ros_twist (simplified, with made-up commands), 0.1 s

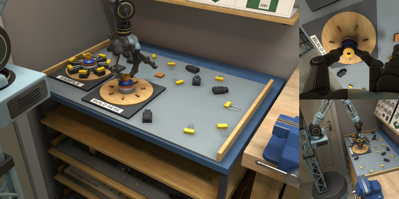R 567 -139 101, 0 0 -100, 89 -45 0, 32, tips 0 -29 176, 30 125 157, 0 26 178, -30 125 157. Camera -413 -760 718, 75 39 -54, 46 -89 0

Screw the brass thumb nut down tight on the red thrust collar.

twist: {linear: {x: -0.001, y: 0.005, z: 0.001}, angular: {x: -0.01, y: 0.00, z: 0.09}}
gripper: {position: 0.016}
thumb: {thumb_x: 0.000, thumb_y: 0.000, thumb_z: 0.000}
index: {index_x: 0.000, index_y: 0.000, index_z: 0.000}
middle: {middle_x: 0.000, middle_y: -0.011, middle_z: 0.000}
ring: {ring_x: 0.000, ring_y: 0.000, ring_z: 0.000}
